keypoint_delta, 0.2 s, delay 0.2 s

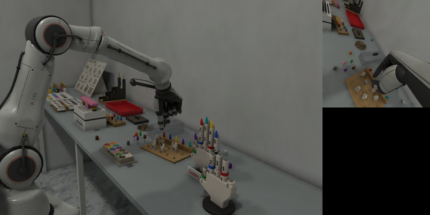R 14 392 1171, 1 100 1, 28 -2 96, 1, tips 21 49 176, 23 81 177, 9 62 105, -15 57 93, -30 55 84. Base. Camera 508, 0 26 97, 100 -2 0

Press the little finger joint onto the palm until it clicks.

R501515505499500500502500509t500499500i500503501m500500501r500500501l500500501 B500500500
